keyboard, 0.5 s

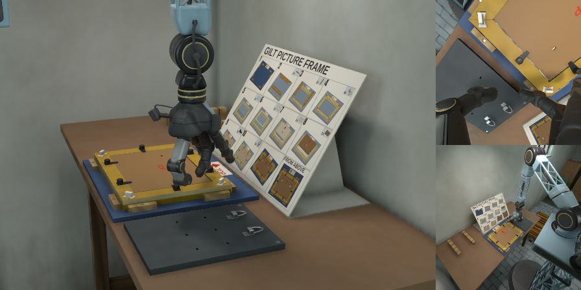R -52 468 1187, 1 100 0, 44 0 90, 37, tips 0 -32 156, 30 125 157, 0 29 160, -30 125 157. Base. Camera 538, 0 31 95, 100 0 0

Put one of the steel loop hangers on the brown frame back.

> d43 f8 s48 e49 x14 thumb 0 4 -1 index 0 -1 0 middle 0 -6 -2 ring 0 -2 1
